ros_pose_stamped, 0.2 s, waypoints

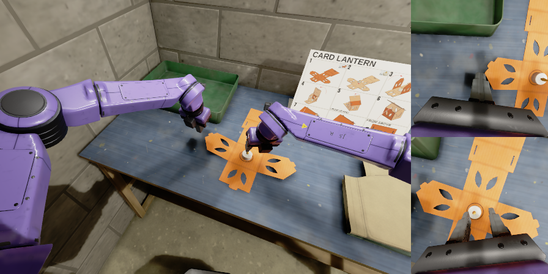R 555 -115 68, 33 7 -94, 15 -99 -2, 42. L 616 88 77, 26 -11 -96, -39 -92 0, 0. Base. Camera 128 10 593, 65 8 -75, 12 -99 0
right_pose: {position: {x: 0.5555, y: -0.1152, z: 0.0683}, orientation: {x: -0.982, y: -0.075, z: -0.170, w: 0.022}}
right_gripper: {position: 0.0416}
left_pose: {position: {x: 0.6161, y: 0.0877, z: 0.0775}, orientation: {x: 0.970, y: -0.198, z: 0.139, w: 0.027}}
left_gripper: {position: 0.0000}
base: {forward: 0.0000, left: 0.0000, turn_left: 0.000}

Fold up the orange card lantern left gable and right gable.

right_pose: {position: {x: 0.5345, y: -0.1737, z: 0.0775}, orientation: {x: -0.993, y: 0.004, z: -0.115, w: 0.015}}
right_gripper: {position: 0.0016}
left_pose: {position: {x: 0.6196, y: 0.0864, z: 0.0666}, orientation: {x: 0.979, y: -0.186, z: 0.081, w: 0.017}}
base: {forward: 0.0001, left: 0.0000, turn_left: 0.001}
